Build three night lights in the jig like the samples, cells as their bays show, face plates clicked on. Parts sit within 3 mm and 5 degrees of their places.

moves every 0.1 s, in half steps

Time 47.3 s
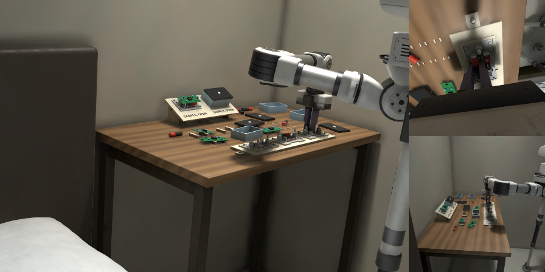C515 R600611708497600498571501430013e549548634

R500526500
R500518500
R500512500
R500506500
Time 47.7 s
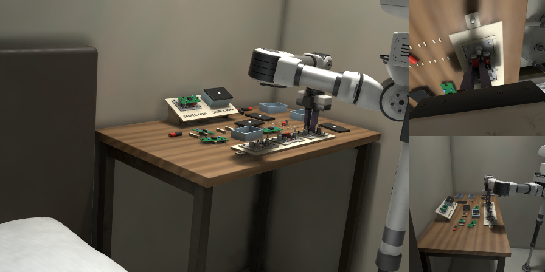C515 R600611708498600499571501430013e549548634

R500504500
R500504500498500500500
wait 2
R500504500498500500510
R500504500498500500508
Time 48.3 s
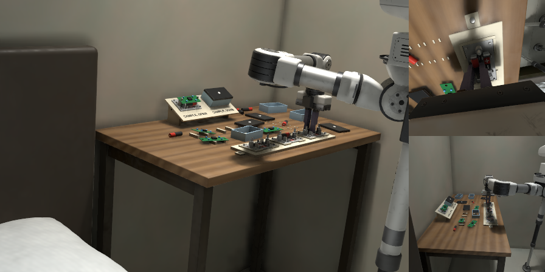C515 R600611708498600498571500430013e549548634

hold
hold
hold
hold
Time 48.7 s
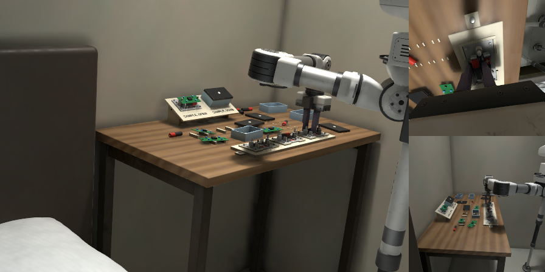C515 R600612708498600498571500430023e549548635

R500486500
R500466500
R496442512500494500500
R486424530502486500500
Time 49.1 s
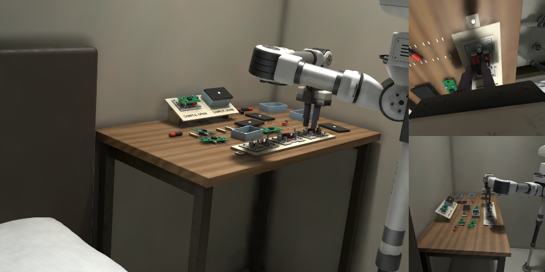C515 R599606708498600498572500431021e550545635

R473428560502476500500
R463452586500472498500
R457482604500470498500
R453502609502470498500
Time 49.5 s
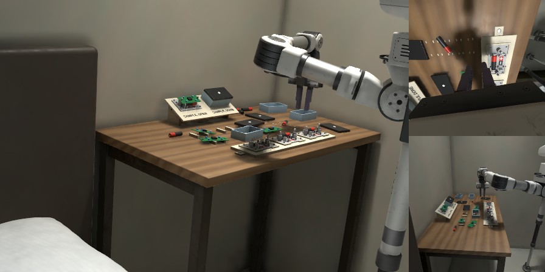C515 R593595724500600498583499445021e554540643

R455524602502468500500
R461550592502468500500
R471566568502474500500
R484564538502480500500
